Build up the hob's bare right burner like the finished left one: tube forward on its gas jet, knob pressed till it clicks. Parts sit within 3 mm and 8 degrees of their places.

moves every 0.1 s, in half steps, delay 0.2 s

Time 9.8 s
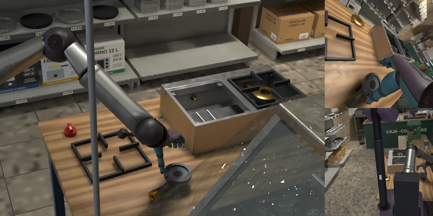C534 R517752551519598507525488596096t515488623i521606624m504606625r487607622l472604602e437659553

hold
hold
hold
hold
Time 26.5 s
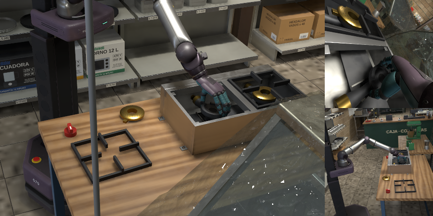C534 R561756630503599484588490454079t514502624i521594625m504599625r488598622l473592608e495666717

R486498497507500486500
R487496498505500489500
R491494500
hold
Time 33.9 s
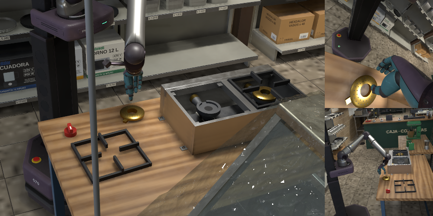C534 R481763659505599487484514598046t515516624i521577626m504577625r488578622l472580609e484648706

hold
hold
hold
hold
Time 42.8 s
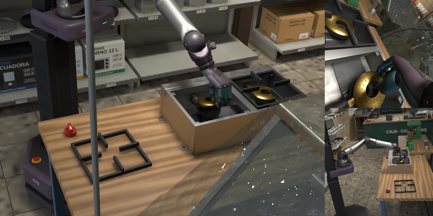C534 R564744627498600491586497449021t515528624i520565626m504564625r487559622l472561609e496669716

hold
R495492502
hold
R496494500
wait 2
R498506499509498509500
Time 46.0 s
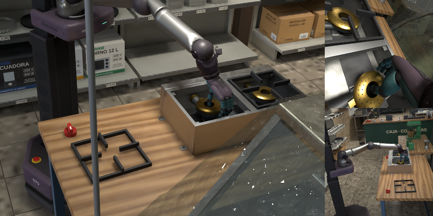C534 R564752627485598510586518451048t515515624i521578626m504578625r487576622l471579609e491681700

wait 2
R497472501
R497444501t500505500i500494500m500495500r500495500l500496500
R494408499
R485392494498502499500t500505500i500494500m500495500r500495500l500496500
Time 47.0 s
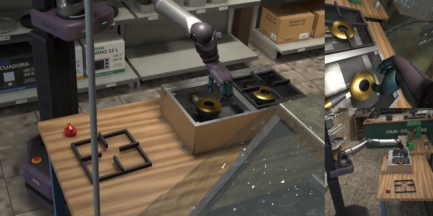C534 R561734625487599508585515449036t515521624i521571626m504573625r487572621l472574609e491672703

R382456437476520485500t500498500i500501500m500499500
R376464434473520486500e481430524
R373474433473520486500
R373486433473520486500
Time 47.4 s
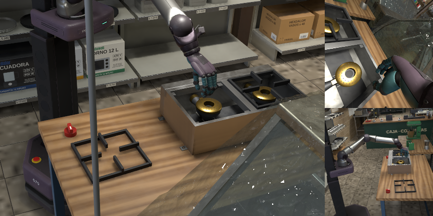C534 R544725615496600497580502440028t515526623i521568625m504570625r487571621l472573609e491659711

R374500431474522485500
R374512431474522485500
R374524431474522485500e474480464
R376534434473520486500e484504460
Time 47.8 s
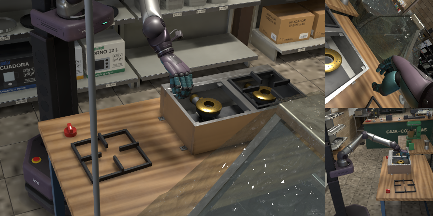C534 R524723603503598481572485432032t515523624i521570625m504570625r487571621l472573609e486648712

R378544435473520486500e502536461
R383554435475520487500e514566460
R384562436475518487500e522592457
R389568436475518487500e521608455
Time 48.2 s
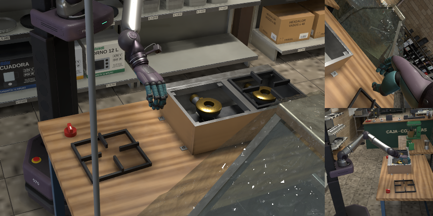C534 R503729591508594466562469428032t515523624i521570625m504570625r487571621l472573609e483647705

R393572441476518485500
R400574442478518486500
R414572445488514489500
R435568447501512494500
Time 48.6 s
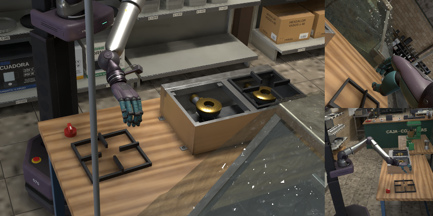C534 R485741580511588453551455427032t515523624i521570625m504570625r487571621l472573609e486663698

R463562450520508501500e455526434
R484556452533504506500
R500544451543502508500e429484428
R505536451545500509500e431500433
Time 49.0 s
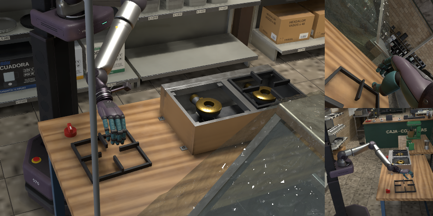C534 R475753571510589455545456423032t515523624i521570625m504570625r487571621l472573609e481675687

R507532452545500512500e435528438
R506534454545500512500e438562441
R503532459541502512500e435574442
R500530469536502509500e436580449
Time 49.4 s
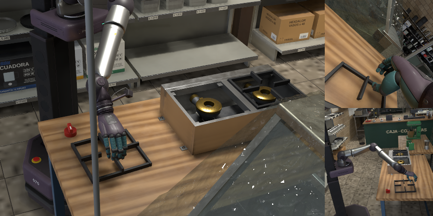C534 R476761564505598480547480414032t515523624i521570625m504570625r487571621l472573609e470675676

R500520482521502506500e454558467
hold
hold
hold
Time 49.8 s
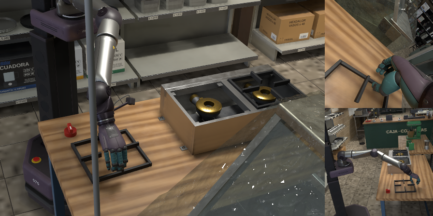C534 R476765559500600499547499412032t515523624i521570625m504570625r487571621l472573609e460687667

R499498502500500500500
hold
hold
hold
hold
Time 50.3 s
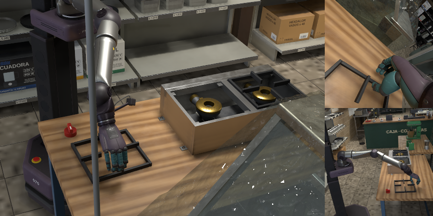C534 R477766559500600500547500412032t515523624i521570625m504570625r487571621l472573609e459688666

R501498503
R502498505
R504498506
hold
R501496503
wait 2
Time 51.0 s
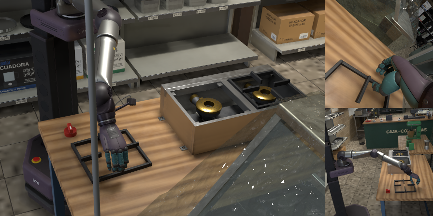C534 R477766559500600500547500412032t515523624i521570625m504570625r487571621l472573609e459688667

R496510503
R495522504
R495536504
R498542504
R501546503
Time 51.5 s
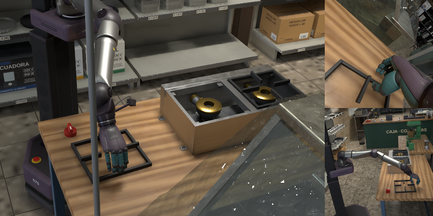C534 R477767559500600500547500412032t515523624i521570625m504570625r487571621l472573609e459689667

R499542502
R499530502
hold
hold
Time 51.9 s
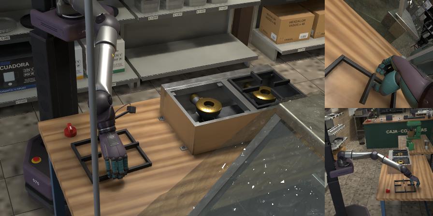C534 R477775559500600500547500412032t515523624i521570625m504570625r487571621l472573609e457694666

Rt500504500i500496500m500495500r500495500l500496500
hold
Ri501496500m500495500r500495500l500495500
R498500504t500503500i501496500m500495500r500495500l500495500
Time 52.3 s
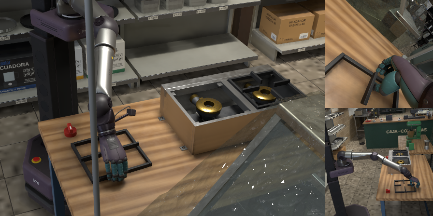C534 R477777559500600500547500412031t515524624i520569625m504569625r487569621l472572609e456696666

Rt500503500i500496500m500495500r500495500l500494500
Ri500495500m500495500r500495500l500494500
Rt500503500i500495500m500495500r500495500l500494500
Rt500503500i500495500m500495500r500495500l500494500
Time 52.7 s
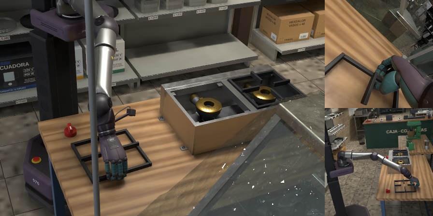C534 R477777559500600500547500412021t515528624i521565625m504562625r487562621l472565610e456695666

Rt500504500i500494500m500495500r500495500l500494500
Rt500504500i500494500m500495500r500495500l500494500
Rt500504501i500494500m500499500r500495500
Rt499502500i500493499r501500500
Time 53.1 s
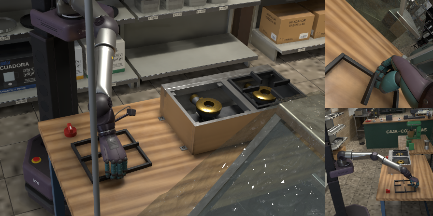C534 R477776559500600499547500412012t515532624i521560626m504557626r487556622l472557610e456695666

Rt500506498i499496498m500497498r501497499l501497500
Rt502519493i499490496m501492497r501495498
Rt503530486i498484492m501489495r501494498
Rt504533484i499482491m501489495r501494497
